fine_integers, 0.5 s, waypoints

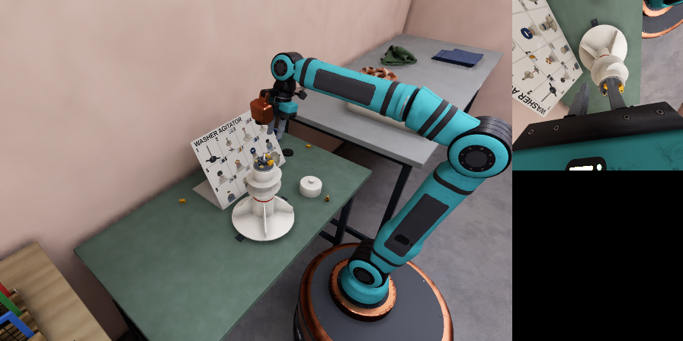R 489 23 346, 4 21 -98, -98 19 0, 32. Base. Camera 28 799 921, 44 -63 -64, -82 -57 0
48896,2310,34598,-18846,22876,2070,3150,0,0,0

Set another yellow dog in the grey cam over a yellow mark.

51361,-14587,24992,-21165,21909,1449,3606,0,4,1
